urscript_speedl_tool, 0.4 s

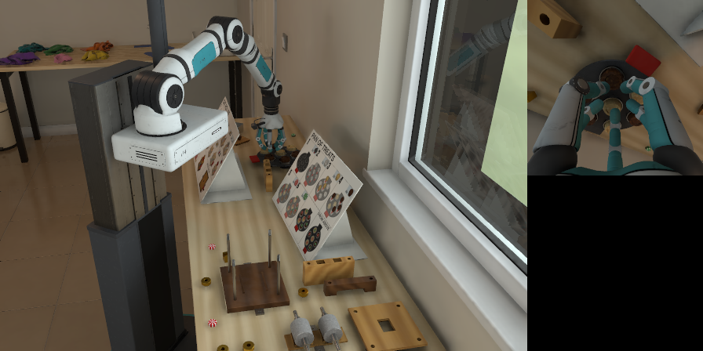R 28 844 1915, 0 100 0, 15 0 99, 38, tips 0 -27 147, 26 -9 147, 16 22 147, -16 22 147, -26 -8 147. Base. Camera 1773, 0 46 89, 100 0 0

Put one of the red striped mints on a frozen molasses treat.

speedl(in_tool([-0.031, 0.106, -0.051, 0.00, 0.00, 0.00]), a=5)
rq_move(199)
set_thumb([0.000, 0.002, 0.000])
set_index([-0.002, 0.000, -0.001])
set_middle([-0.002, 0.001, -0.001])
set_ring([0.000, 0.000, -0.003])
set_little([0.002, 0.000, -0.001])
set_base([0.000, 0.000, 0.000])
